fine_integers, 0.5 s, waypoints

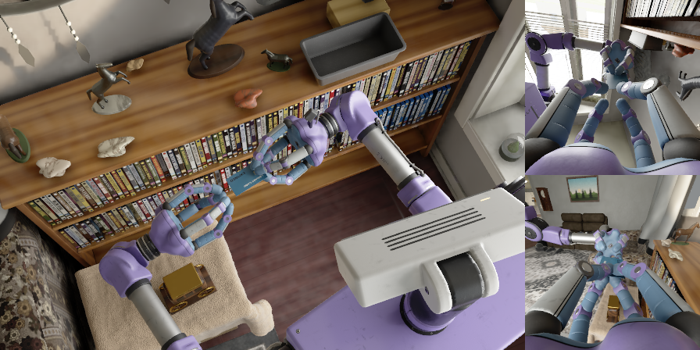R 507 -39 939, 0 100 0, 71 0 -71, 0, tips 0 -8 177, 8 3 178, -7 6 176, -16 -4 171. L 496 76 928, -4 -99 12, 62 -12 -78, 29, tips 0 24 179, 24 0 179, 0 -24 179, -24 0 179. Camera -8 250 2257, 35 -20 -92, -57 -82 -4
50656,-3916,93889,-14816,-6103,-6189,0,0,-803,17708,779,277,17763,-731,599,17611,-1631,-396,17068,49646,7597,92788,6377,17071,-19530,2873,0,2409,17896,2354,-11,17925,-25,-2423,17912,-2387,12,17891

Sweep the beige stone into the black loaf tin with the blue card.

50657,-3910,93895,-14813,-6100,-6189,0,0,1135,16379,-2250,-6,15445,267,-2024,15591,-487,-2,16346,49604,4190,93180,6163,17028,-19649,2900,0,2430,17901,2369,65,17919,-25,-2416,17930,-2389,12,17857
